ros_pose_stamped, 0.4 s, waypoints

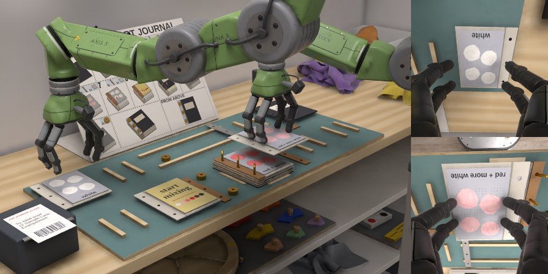R 393 -62 90, 0 -2 -100, 0 100 -2, 67, tips 19 -41 147, 18 42 147, -18 42 147, -18 -43 147. L 588 342 85, 0 0 -100, 1 100 0, 75, tips 18 45 147, 18 -45 147, -18 -46 146, -18 45 147. Base. Camera -495 939 626, 69 -62 -38, -67 -74 -2
right_pose: {position: {x: 0.3933, y: -0.0624, z: 0.0901}, orientation: {x: 0.000, y: 1.000, z: -0.009, w: 0.000}}
right_gripper: {position: 0.0668}
right_thumb: {thumb_x: 0.0186, thumb_y: -0.0405, thumb_z: 0.1465}
right_index: {index_x: 0.0184, index_y: 0.0423, index_z: 0.1466}
right_middle: {middle_x: -0.0184, middle_y: 0.0422, middle_z: 0.1467}
right_ring: {ring_x: -0.0184, ring_y: -0.0432, ring_z: 0.1468}
left_pose: {position: {x: 0.5883, y: 0.3420, z: 0.0855}, orientation: {x: 0.003, y: 1.000, z: 0.000, w: 0.002}}
left_gripper: {position: 0.0749}
left_thumb: {thumb_x: 0.0182, thumb_y: 0.0455, thumb_z: 0.1469}
left_index: {index_x: 0.0184, index_y: -0.0454, index_z: 0.1469}
left_middle: {middle_x: -0.0184, middle_y: -0.0461, middle_z: 0.1463}
left_ring: {ring_x: -0.0184, ring_y: 0.0452, ring_z: 0.1470}
base: {forward: 0.0000, left: 0.0000, turn_left: 0.000}

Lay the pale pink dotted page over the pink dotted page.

right_pose: {position: {x: 0.3928, y: -0.0352, z: 0.0826}, orientation: {x: 0.000, y: 1.000, z: 0.000, w: 0.001}}
right_gripper: {position: 0.0520}
right_thumb: {thumb_x: 0.0186, thumb_y: -0.0237, thumb_z: 0.1435}
right_index: {index_x: 0.0184, index_y: 0.0154, index_z: 0.1415}
right_middle: {middle_x: -0.0184, middle_y: 0.0153, middle_z: 0.1416}
right_ring: {ring_x: -0.0184, ring_y: -0.0163, ring_z: 0.1418}
left_pose: {position: {x: 0.5885, y: 0.3422, z: 0.0852}, orientation: {x: 0.003, y: 1.000, z: 0.000, w: 0.002}}
left_gripper: {position: 0.0754}
left_thumb: {thumb_x: 0.0182, thumb_y: 0.0457, thumb_z: 0.1469}
left_index: {index_x: 0.0184, index_y: -0.0457, index_z: 0.1470}
left_middle: {middle_x: -0.0184, middle_y: -0.0461, middle_z: 0.1462}
left_ring: {ring_x: -0.0184, ring_y: 0.0456, ring_z: 0.1470}
base: {forward: 0.0000, left: -0.0002, turn_left: 0.000}
